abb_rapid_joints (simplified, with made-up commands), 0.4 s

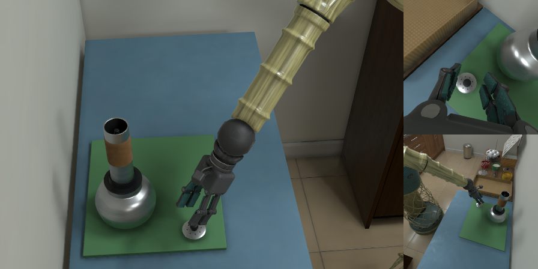R joints 126 0 34 91 119 20 35, 854 137 101, 40 28 -87, 57 -82 0, 52. Torso joints 639. Camera 740 1063 1317, 7 -70 -71, -99 -10 0
MoveAbsJ [126.3,-0.4,34.1,91.5,119.0,19.5,35.4], v10, fine, tool0;
g_MoveTo 51.9;
Set_torso [639.3];

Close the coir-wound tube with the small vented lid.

MoveAbsJ [125.5,-1.2,33.4,91.2,118.3,18.4,36.2], v40, fine, tool0;
